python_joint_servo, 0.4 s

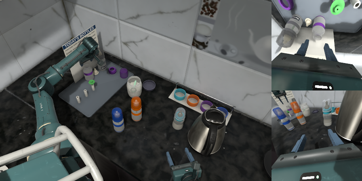R joints 72 32 -92 97 126 -10 126, 494 81 86, 25 93 -26, 97 -25 0, 74. L joints 101 91 -89 73 56 -97 81, 315 753 158, -11 49 -87, -97 -24 -1, 52. Torso joints 355. Base. Camera 167 -205 998, 27 58 -77, 89 -45 -2
right.servo_j([1.256, 0.559, -1.605, 1.699, 2.196, -0.176, 2.191])
right.gripper.move(0.074)
left.servo_j([1.759, 1.585, -1.561, 1.267, 0.985, -1.686, 1.405])
left.gripper.move(0.052)
torso.move(0.355)
base.move(0.000, 0.000, 0.000)

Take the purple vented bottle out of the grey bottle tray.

right.servo_j([1.257, 0.558, -1.606, 1.698, 2.196, -0.176, 2.191])
left.servo_j([1.737, 1.587, -1.575, 1.261, 1.001, -1.651, 1.417])
